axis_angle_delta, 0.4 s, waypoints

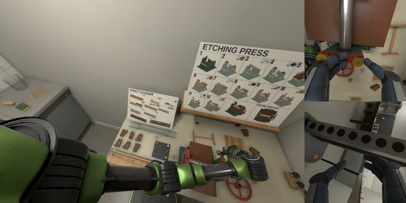R 45 -309 824, -48 82 -31, -41 10 91, 39, tips 0 -29 145, 12 28 146, -12 28 146. L 362 -339 1056, 0 0 -100, 100 1 0, 36, tips 0 28 145, 12 -25 147, -12 -25 147. Base. Camera 106 17 1776, 62 17 -77, 26 -97 0

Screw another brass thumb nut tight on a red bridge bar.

right position: 0.0 0.1 0.0; gripper: 4.0; thumb: 0.0 0.0 0.0; index: 0.0 0.0 0.0; middle: 0.0 0.0 0.0
left position: 0.9 -0.2 0.1; rotation: -0.01 0.01 1.00 16.0; gripper: 3.3; thumb: 0.0 -0.3 0.0; index: 0.0 0.1 0.0; middle: 0.0 0.1 0.0
base: 0.0 0.0 0.0
